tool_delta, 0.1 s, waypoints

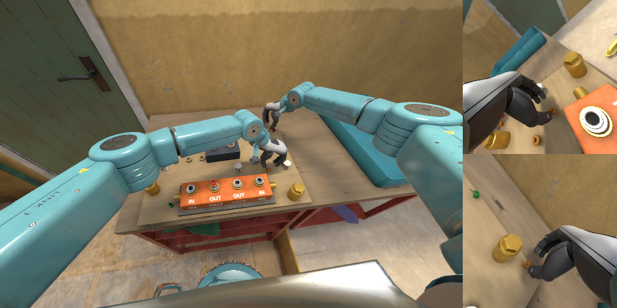R 176 469 558, 0 100 0, -39 0 92, 30, tips 15 24 124, 24 69 126, 7 69 126. L 146 469 332, 0 100 0, -97 0 -26, 30, tips 15 -24 124, 24 -69 125, 6 -69 125. Base. Head -8 51. Camera 537, 0 78 63, 100 0 0

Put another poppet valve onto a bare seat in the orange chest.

R500500512500500499501t500499500i500501499m500501499 L501501513501499499499t500499500i500500500m500500500 B500500500 E504498
